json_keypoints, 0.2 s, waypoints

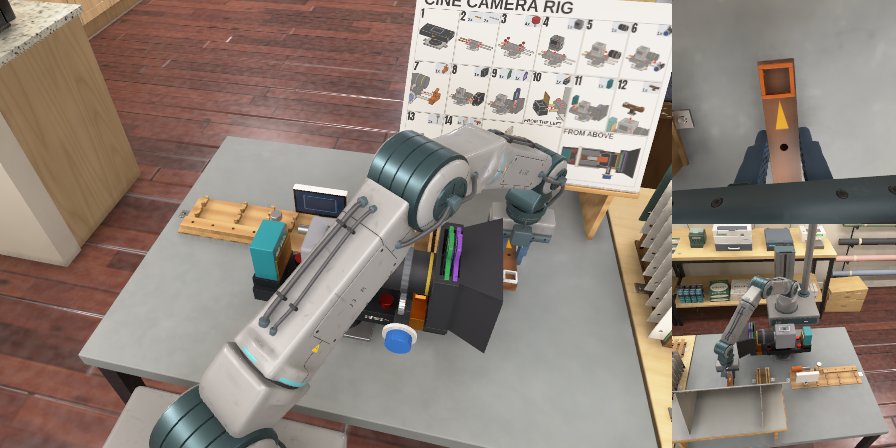R 588 -369 55, 0 0 -100, 1 -100 0, 28. Base. Camera -112 -196 795, 68 18 -71, 23 -97 -2
{"arm": {"points": [588.1, -368.9, 174.6, 587.8, -345.2, 54.6, 588.1, -392.7, 54.6]}, "base": [0.0, 0.0, 0.000]}

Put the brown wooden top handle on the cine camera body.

{"arm": {"points": [587.6, -369.6, 174.4, 587.4, -359.6, 54.4, 587.6, -379.7, 54.4]}}
